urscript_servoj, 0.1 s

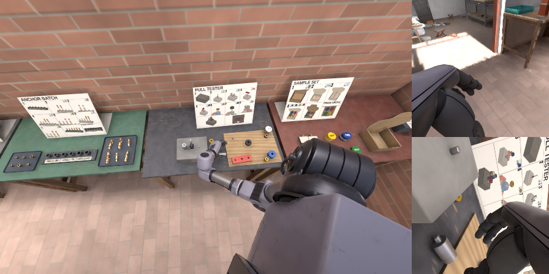R joints -7 -1 74 -55 -80 58, 286 -402 868, -52 -38 -76, 59 -81 0, 48, tips 15 16 125, 23 78 126, 5 79 125, -14 79 122, -35 79 109. L joints -39 9 134 144 87 -52, 231 327 981, 50 12 -86, 35 -93 7, 96, tips 15 12 123, 26 -105 124, 5 -106 125, -16 -106 122, -40 -102 103. Torso joints 655. Base. Head -59 63. Camera 192 -54 1748, 23 -39 -89, -86 -51 0
servoj([-0.1287, -0.0225, 1.2851, -0.9591, -1.3880, 1.0056]) # right
rq_move(128) # right
set_thumb([0.015, 0.016, 0.125]) # right
set_index([0.023, 0.078, 0.126]) # right
set_middle([0.005, 0.079, 0.125]) # right
set_ring([-0.014, 0.079, 0.122]) # right
set_little([-0.035, 0.079, 0.109]) # right
servoj([-0.6783, 0.1562, 2.3401, 2.5198, 1.5131, -0.9153]) # left
rq_move(0) # left
set_thumb([0.015, 0.012, 0.123]) # left
set_index([0.026, -0.105, 0.124]) # left
set_middle([0.005, -0.106, 0.125]) # left
set_ring([-0.016, -0.106, 0.122]) # left
set_little([-0.040, -0.102, 0.103]) # left
set_torso([0.655])
set_base([0.000, 0.000, 0.0000])
set_head([-1.0315, 1.1023])

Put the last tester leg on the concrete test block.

servoj([-0.1240, -0.0219, 1.2616, -0.9614, -1.3741, 1.0211]) # right
set_thumb([0.015, 0.015, 0.125]) # right
set_ring([-0.013, 0.079, 0.122]) # right
servoj([-0.6780, 0.1572, 2.3399, 2.5209, 1.5136, -0.9151]) # left
set_base([0.000, 0.000, 0.0002])
set_head([-1.0304, 1.1023])
